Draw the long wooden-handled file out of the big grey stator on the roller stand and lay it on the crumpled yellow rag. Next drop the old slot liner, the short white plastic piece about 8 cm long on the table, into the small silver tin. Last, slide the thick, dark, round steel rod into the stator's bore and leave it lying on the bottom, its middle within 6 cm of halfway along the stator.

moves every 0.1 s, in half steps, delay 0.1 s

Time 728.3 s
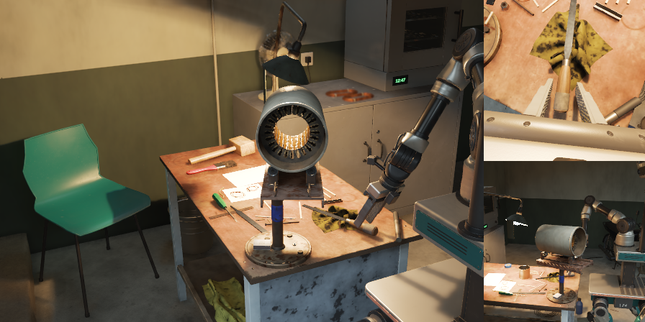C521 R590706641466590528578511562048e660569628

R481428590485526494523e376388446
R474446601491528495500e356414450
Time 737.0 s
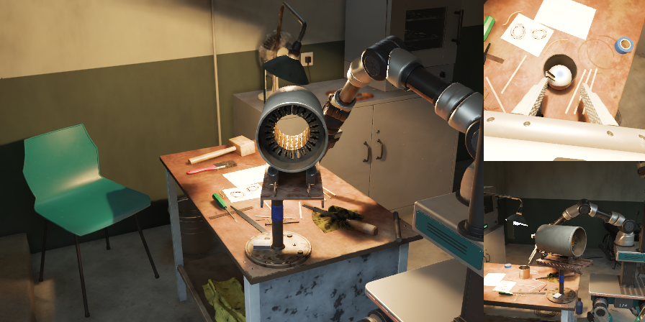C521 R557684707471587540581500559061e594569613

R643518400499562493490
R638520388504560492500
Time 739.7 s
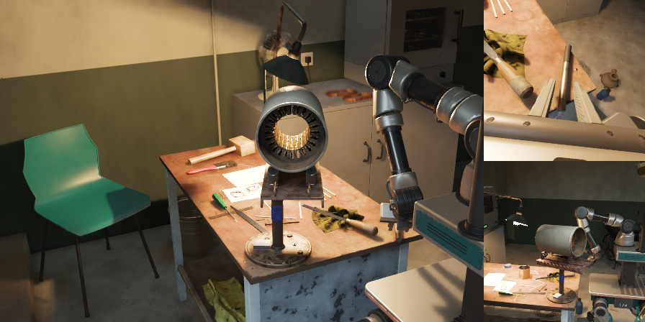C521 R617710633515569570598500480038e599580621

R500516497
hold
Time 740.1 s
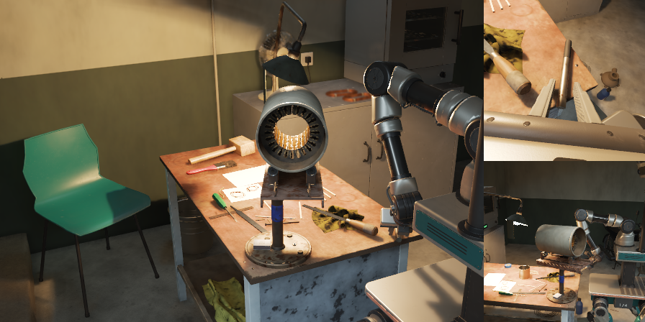C521 R617712632515569570598500480038e598585621

R500500500500500500462
hold
hold
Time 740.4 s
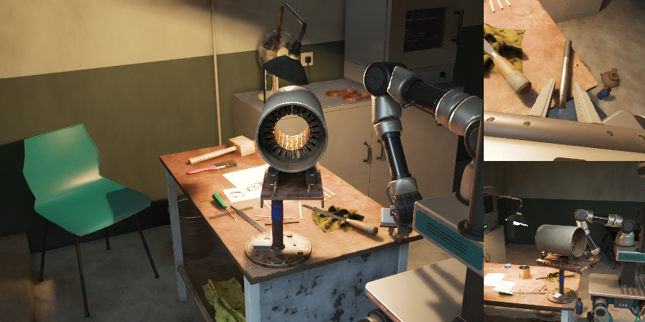C521 R617712632515569570598500480037e598585621

hold
hold
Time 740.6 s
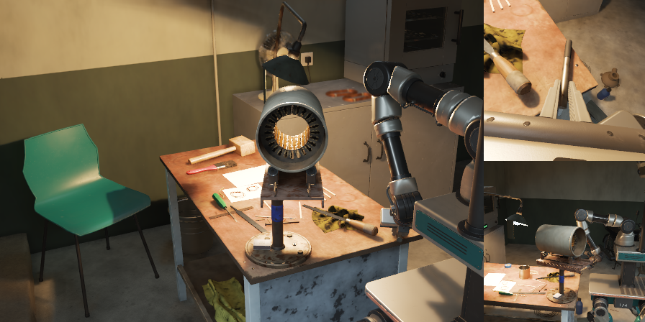C521 R617712632515569571598500480017e598585621

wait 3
R500494500
R499486498
R491472495499502498500
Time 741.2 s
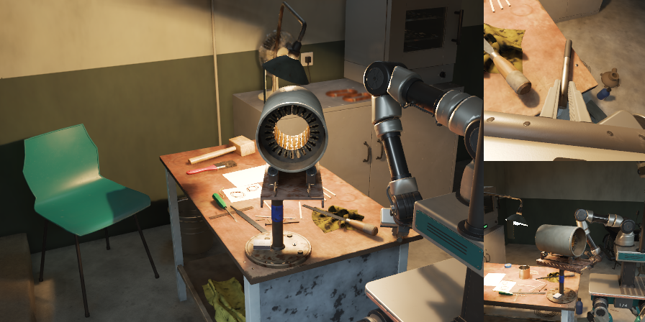C521 R617712632515570570598500480017e598585621

R480456488500504497500
R461440475499506496500
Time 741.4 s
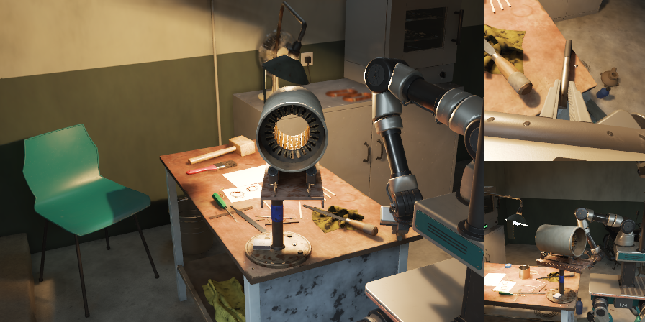C521 R617710632515570570598500479017e598582621

R446428459498506494500
R432418442497508493500
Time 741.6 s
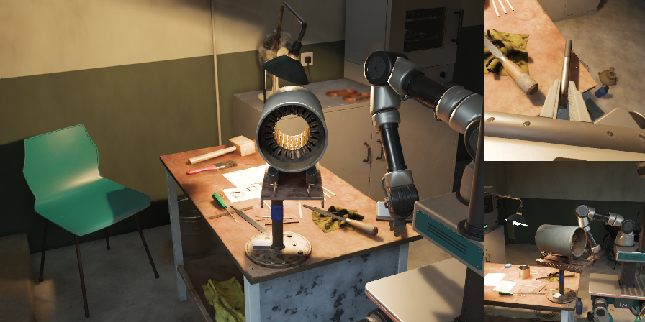C521 R613705629517570569597498477017e597577619

R425416430497508493500
R423414418495506494500e478414428
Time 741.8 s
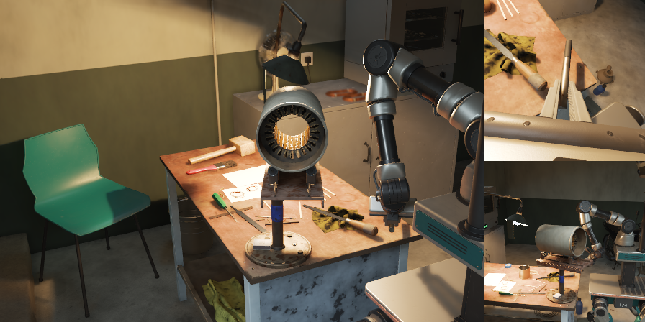C521 R608699625521571567597496475017e595570614

R425414411496504495500e484420430
R431412406496504498500
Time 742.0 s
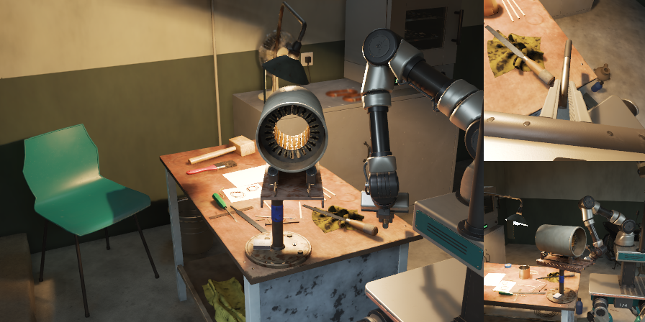C521 R601692618523572566596494473017e593562608

R435412404494502499500
R439412400494500502500
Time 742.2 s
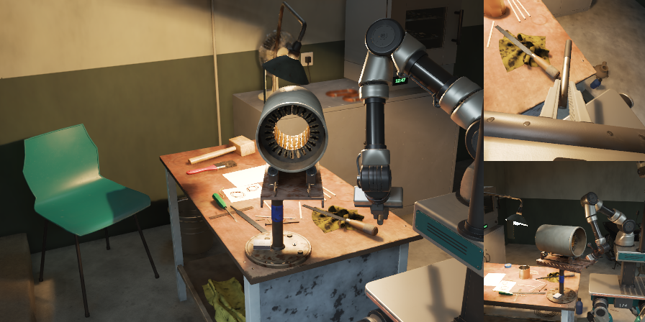C521 R596685611524572565596493472017e592556602

R442412397493498503500
R447412396495496504500
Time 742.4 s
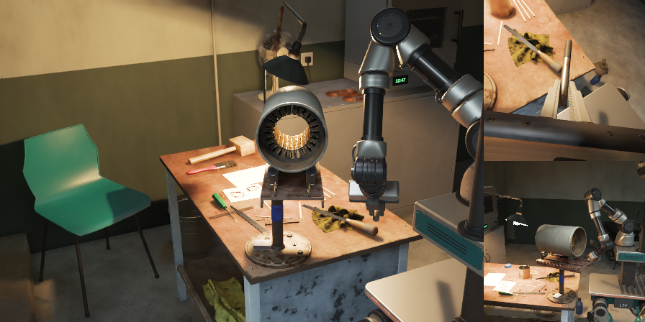C521 R591677602524574563596493472017e593549596

R448412395497494505500
R448414395499494506500e514448435
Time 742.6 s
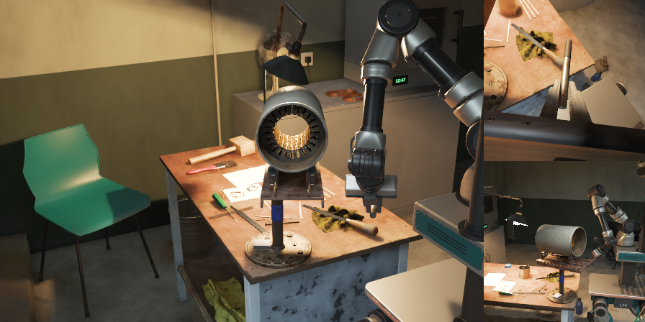C521 R586670594522575562596494473017e594543590

R445414395499494506500
R445414395499492506500
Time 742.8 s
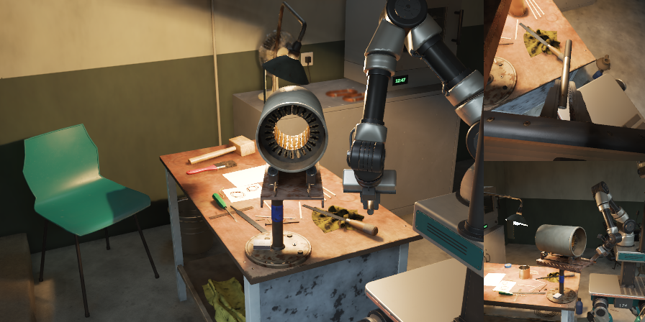C521 R582663585520576562597495475017e595538585

R443414395497492505500
R440416394497492505500
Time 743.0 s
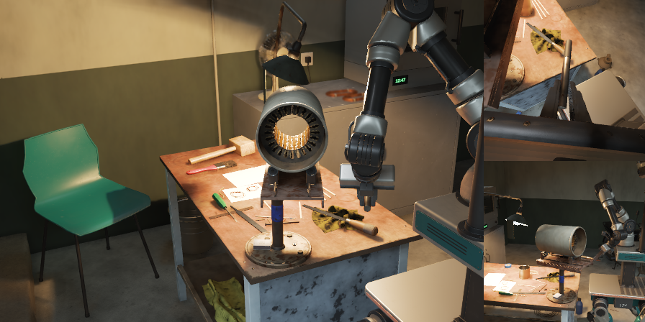C521 R577657577517577562597497477017e597534580

R438416396497492505500
R435418398497492505500e494488458
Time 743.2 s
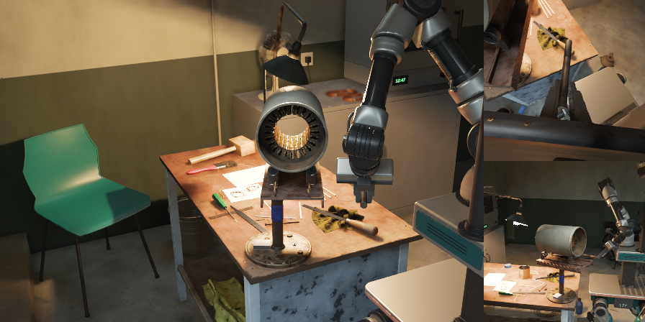C521 R573650568515578561598498479017e598531575

R432418401
R426418406495494504500
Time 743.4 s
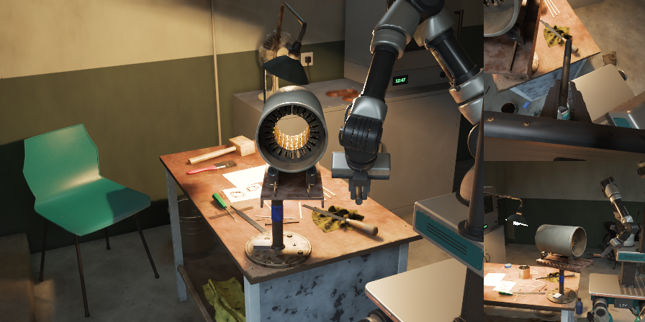C521 R567643560512579560598499481017e598530571

R422418411495494504500
R416416422495494504500
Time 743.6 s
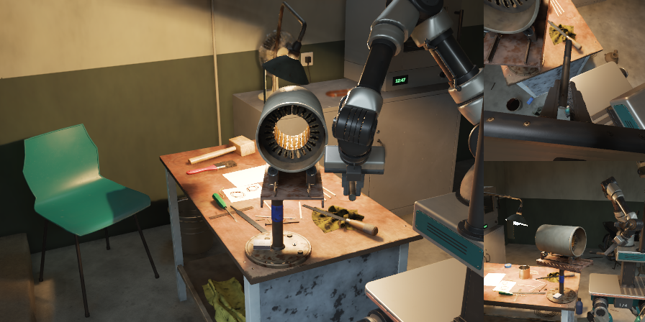C521 R561636552511580559598500483017e597530568

R410414437495494504500
R403416460494494502500
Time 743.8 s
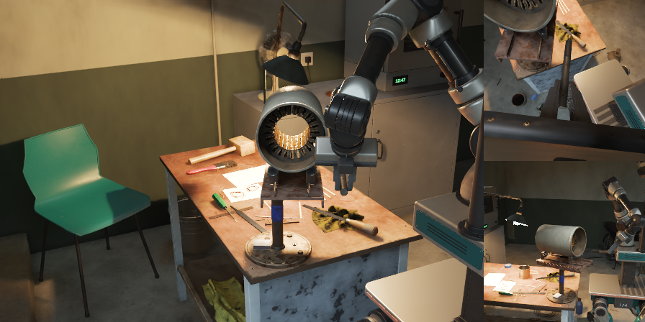C521 R554630545509581558599501484017e596530566

R399418487494494502500e477516498
R400424522496494501500
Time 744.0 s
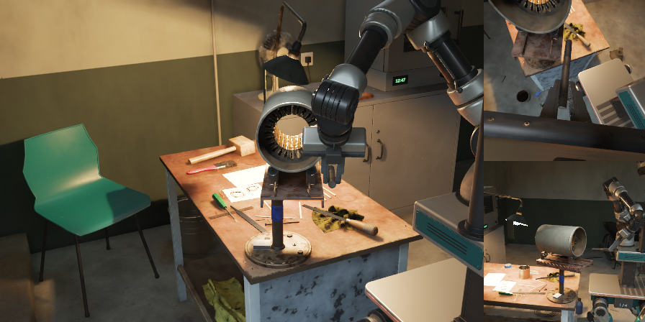C521 R546623542508582557599501486017e594530564

R405432551496494501500
R419444571497494500500
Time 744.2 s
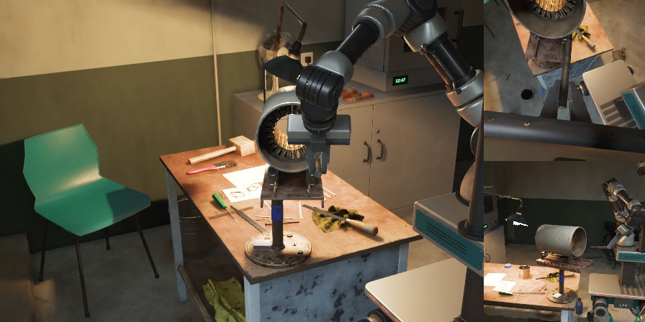C521 R538617544507583555599500488017e592532565

R434456577
R452468568500498500500
